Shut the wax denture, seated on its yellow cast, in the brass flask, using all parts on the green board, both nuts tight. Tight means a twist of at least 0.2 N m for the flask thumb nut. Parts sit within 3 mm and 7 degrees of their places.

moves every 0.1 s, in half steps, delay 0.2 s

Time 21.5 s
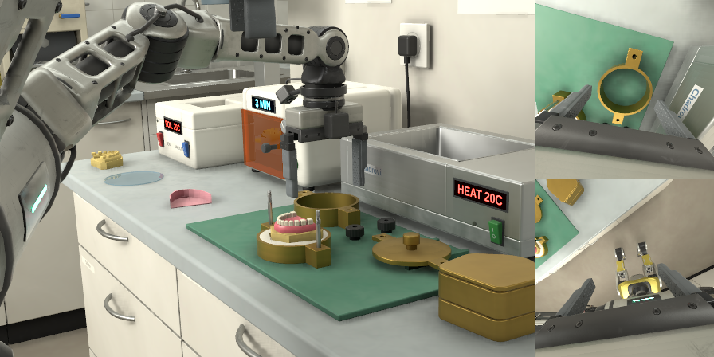C513 R498508406500600500513500401110e484469337 L520578555500600499588500547110e462515513

L500502500
hold
hold
hold
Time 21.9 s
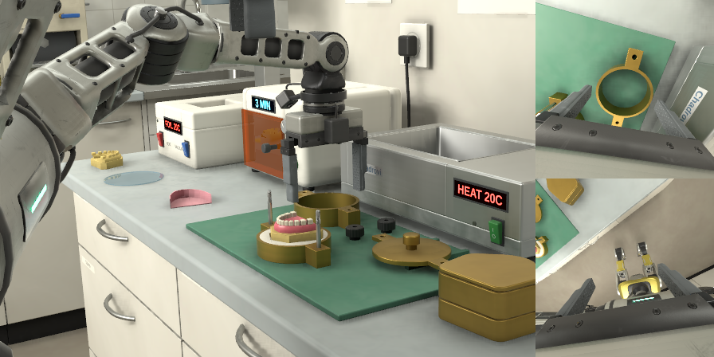C513 R498508406500600500513500401110e484469337 L520579555500600500588500547110e462516513

L500512500
L500526500
L500532500
L500530500
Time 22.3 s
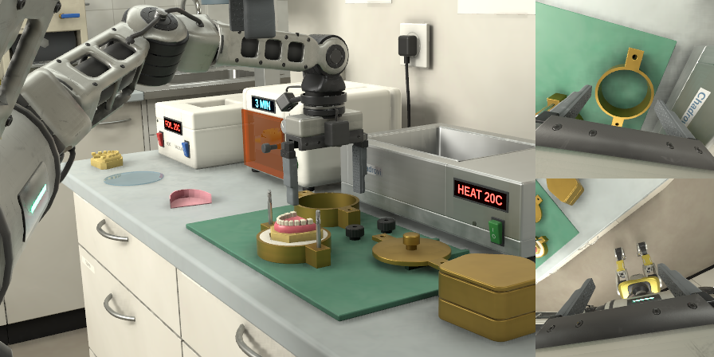C513 R498508406500600500513500401110e484470337 L520581555500600500588500547110e462516513

L500522500
L500512500
hold
hold
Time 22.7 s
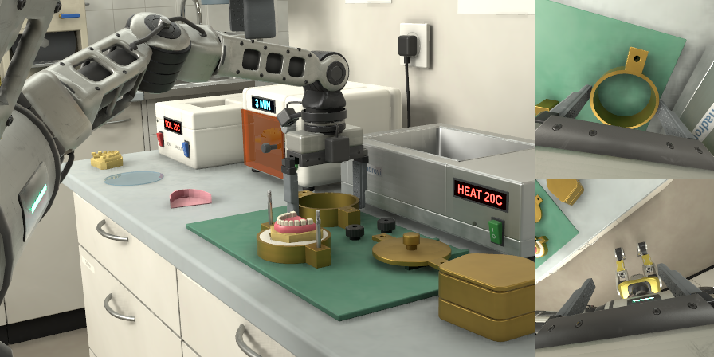C513 R498508406500600500513500401110e484470337 L520586555500600500588500547110e463518514

hold
L498500501500500500478
hold
hold
L500500500
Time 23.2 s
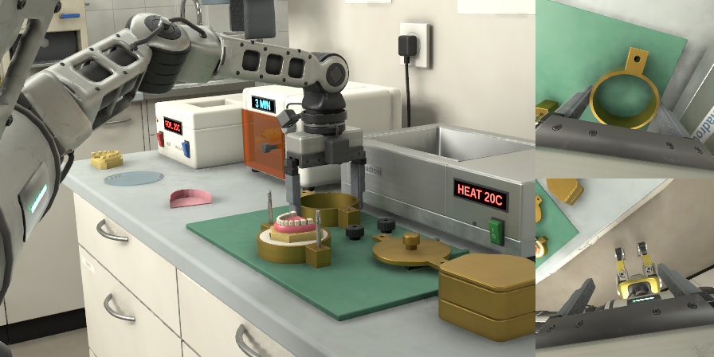C513 R498508406500600500513500401110e484469337 L520587555500600500588500547101e463519514

L500492500
L500476500
L499450496
L498422488
L490414466
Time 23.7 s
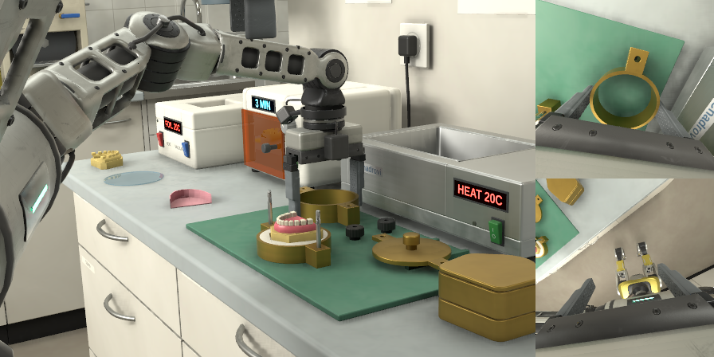C513 R498508406500600500513500401110e484470337 L520584555500600500588500547102e462518514

L480426439
L469446416e425468510
L467458408e427480509
L466468403e434494508
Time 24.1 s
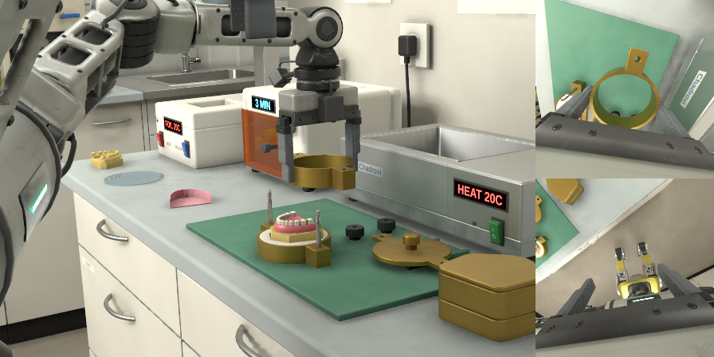C513 R498508406500600500513500401110e484470337 L517568546500600500588500547102e454510514

L467476400
L466488403
L470502413
L477516438
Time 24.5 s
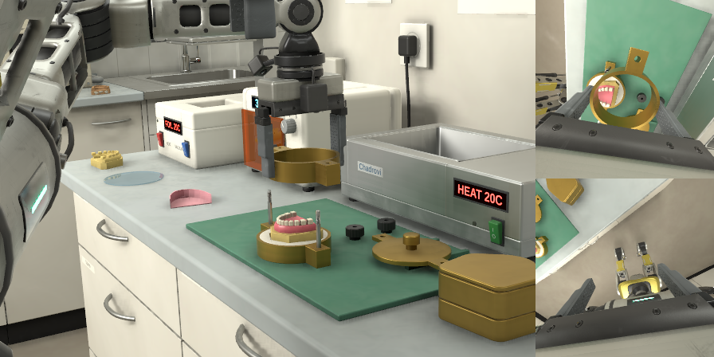C513 R498508406500600500513500401110e484470337 L510562525501600500588499547102e439509516

L489522471
L498520491
L500510497
hold
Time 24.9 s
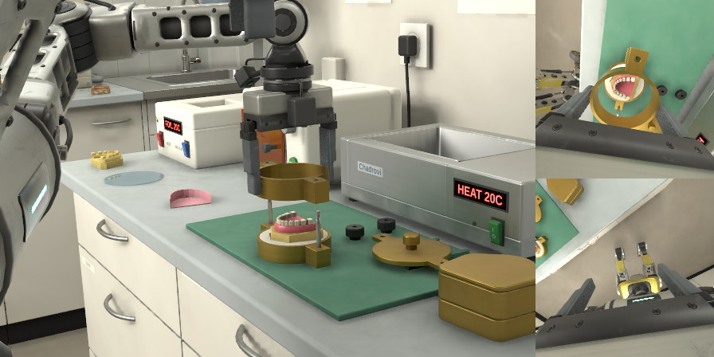C513 R498508406500600500513500401110e484470337 L506566515500600500588500547102e434513518

hold
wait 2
L500500500
L500504500
L498506501
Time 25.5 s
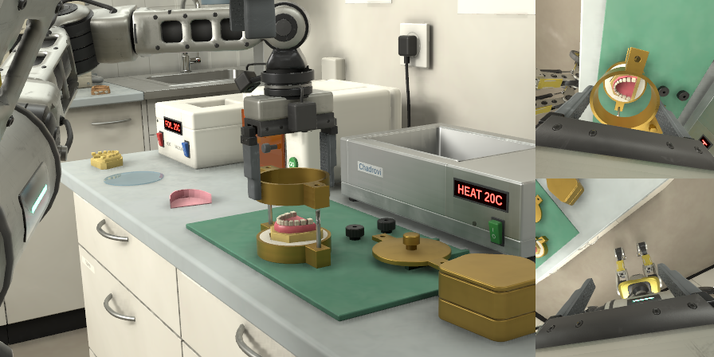C513 R498508406500600500513500401110e484470337 L506567515500600500588500547102e434513518

L500504500
L500504500
L499504498
hold
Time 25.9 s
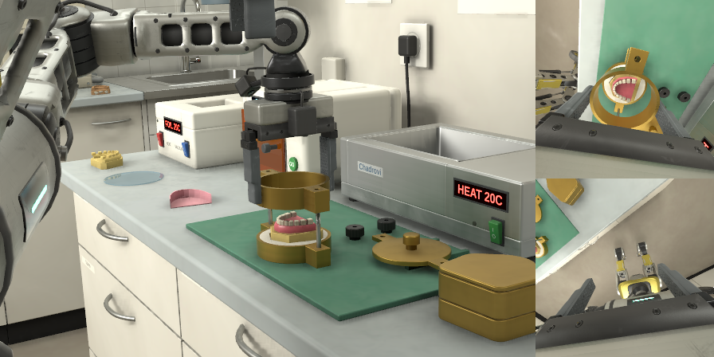C513 R498508406500600500513500401110e484470337 L506568515500600500588500547102e434514518

hold
L500498500
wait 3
L500508500
L500518500
L500518500
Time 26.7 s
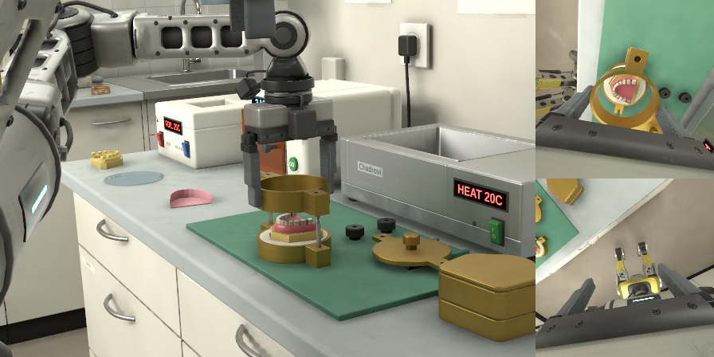C513 R498508406500600500513500401110e484470337 L506569515500600500588500547102e434515518

L500508500
L499504498
L499504498
hold
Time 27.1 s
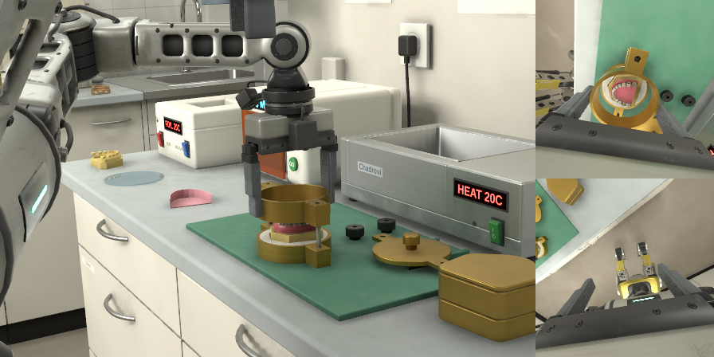C513 R498508406500600500513500401110e484470337 L506573515500600500588500547102e434516519

hold
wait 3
L502504499
L502510499
L500518500500502500500
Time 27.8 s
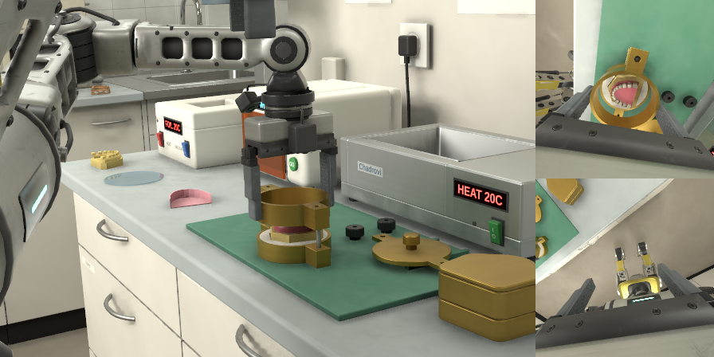C513 R498508406500600500513500401110e484470337 L506574515500600500588500547102e434517519

L500522500
L500520500
L500514500
L500510500
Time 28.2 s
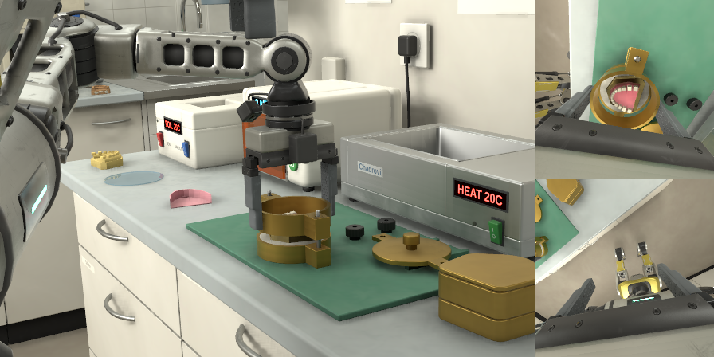C513 R498508406500600500513500401110e484470337 L506578515500600500589500546102e434518519

L500506500
L500502500
hold
hold
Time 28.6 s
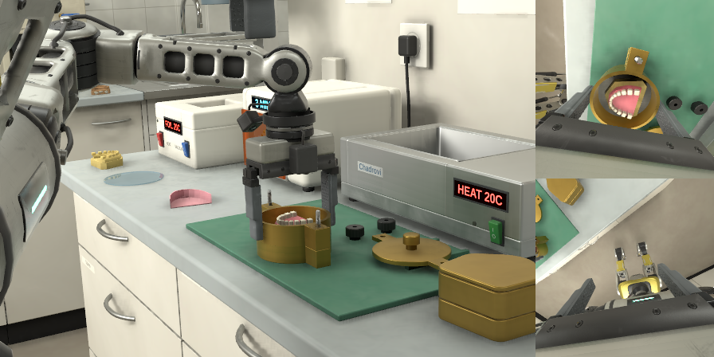C513 R498508406500600500513500401110e484470337 L506581515500600500589500547102e434519519

hold
hold
L500504500500500500510
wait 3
L500492500
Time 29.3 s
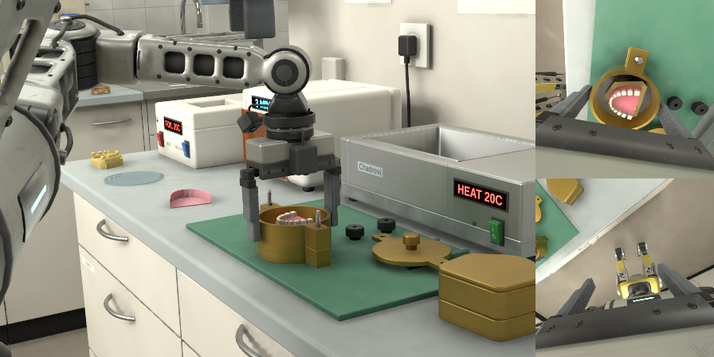C513 R498508406500600500513500401110e484470337 L506581515500600500589500547110e435519519

L500476500
L500452500500498500500
L502426499500496500500
L520424493500476500500
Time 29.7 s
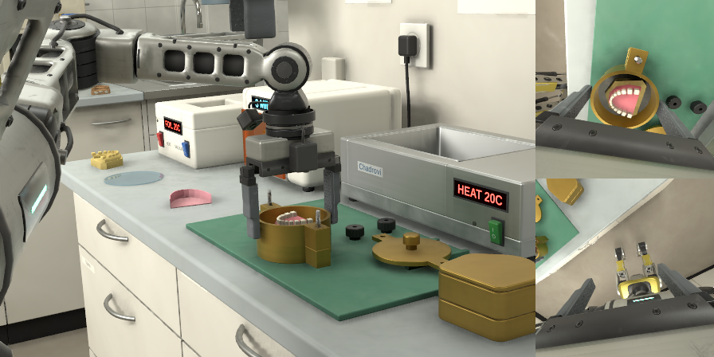C513 R498508406500600500513500401110e484470337 L506579515500600500589500547110e434518519

L557448481500446500500
L588482471501426502500
L600504467500420500500
L600516467500420500500
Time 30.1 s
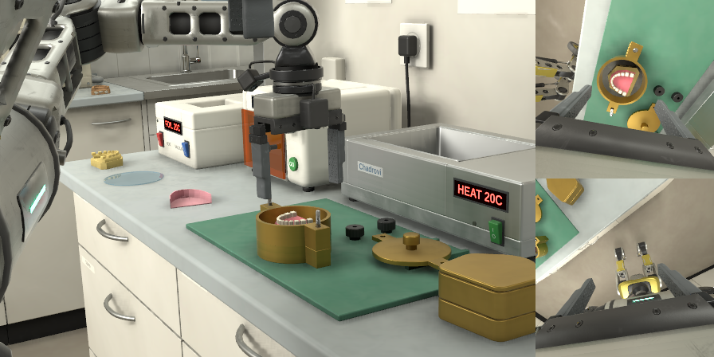C513 R497508406500600500513500401110e484470337 L514565512500600500573500569110e445503513

L597526469499418498500
L591536471500422497500
L577544477502430499500e578518466
L551542486502446499500e554526481
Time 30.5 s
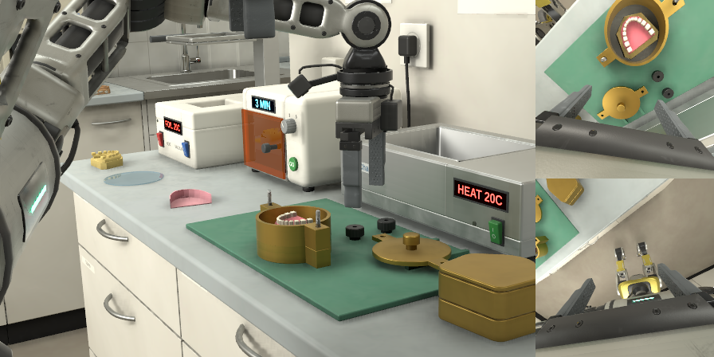C513 R498508406500600500513500401110e484470337 L533568506499600500529500596110e462498505

L522536495499470498500e525520495
L506522501499488498500
L500510503
hold
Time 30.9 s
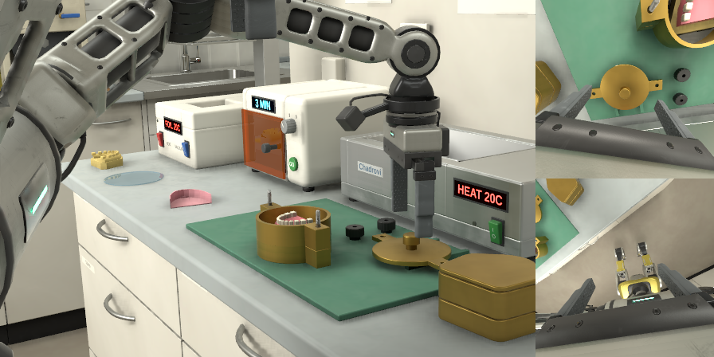C513 R498508406500600500513500401110e484470337 L544576502499600500490500600110e475502500

hold
hold
L500500500
hold
hold
